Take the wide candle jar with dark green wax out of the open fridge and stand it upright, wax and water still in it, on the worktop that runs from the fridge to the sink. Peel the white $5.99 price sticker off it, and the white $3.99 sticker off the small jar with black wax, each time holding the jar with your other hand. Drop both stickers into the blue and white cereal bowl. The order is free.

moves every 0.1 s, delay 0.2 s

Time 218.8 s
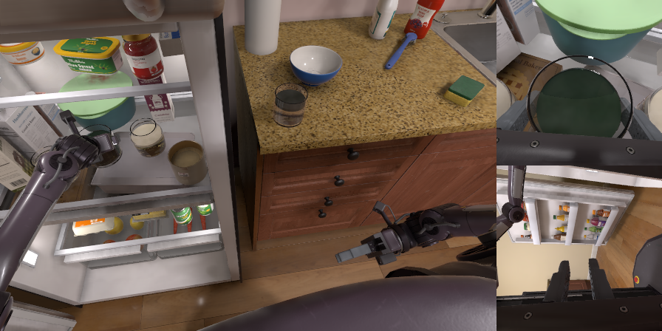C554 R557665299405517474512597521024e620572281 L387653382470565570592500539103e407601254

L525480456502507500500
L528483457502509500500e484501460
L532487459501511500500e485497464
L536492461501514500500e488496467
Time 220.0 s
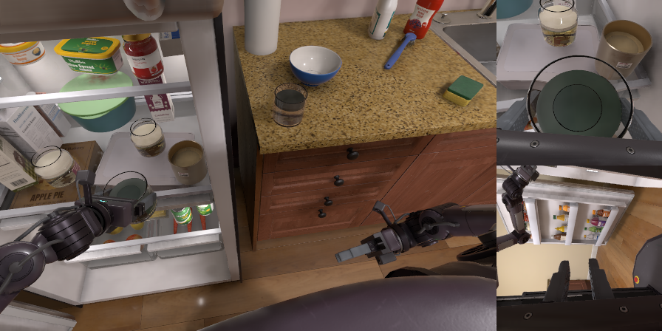C554 R557665300405517474512597521024e619572282 L433646330514565575598500482103e389598206

L546504466500517500500
L546505469501517499500
L546506471501516499500
L548507474500516500500
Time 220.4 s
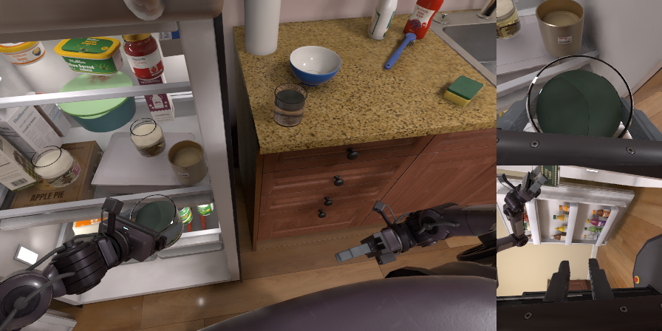C554 R557665300405517474512597521024e619572282 L453648315533565569590500456103e389597202

L550508476500516500500
L550508479500515499500
L551510481500514499500e516519513
L551510483500514500500e518520516
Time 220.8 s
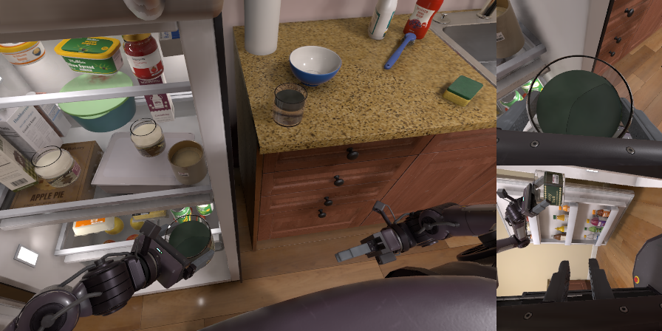C554 R557665300405517474512597521024e619572282 L475653305549565559577500436103e394604204

R499499499 L551511484500514500500e521520517
R494501498498499501500 L551510484501514499500
R487502497495499503500 L551510484501514499500
R482503496493498504500 L548510485500514500500
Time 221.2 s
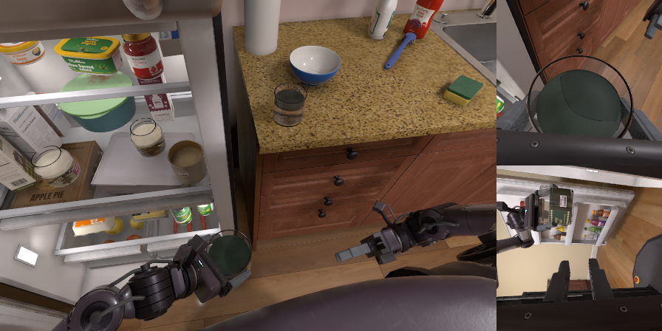C554 R557665300405517474512597521024e619572282 L495657299559565548563500423103e401610209

R480504495492498504500 L543509486500512500500
R479504496491498504500 L532506489500509499500
R480504495491498504500 L521503491500506499500
R482503496494499504500 L509500495500503500500
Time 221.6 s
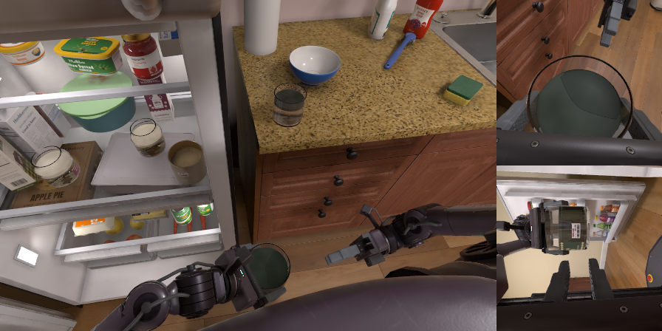C554 R548667298405508470505599510024e614581285 L519663292568564534545500411103e413619218

R487502496495499503500 L502498498
R493501498
R498500499
hold
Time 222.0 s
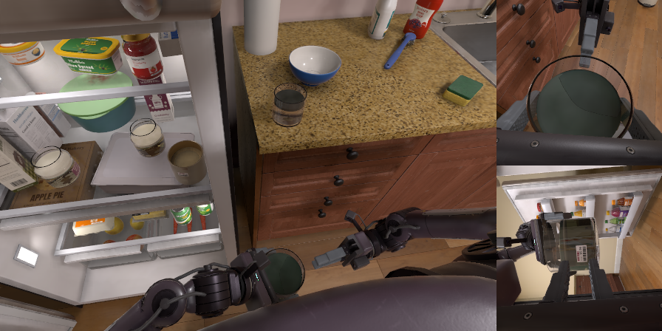C554 R542669297405500467500600500024e610586287 L523664291570565531541500409103e415620219

hold
hold
R499495499e499497500 L499494499e499496501
R499489499e499490500 L499487499e499489501
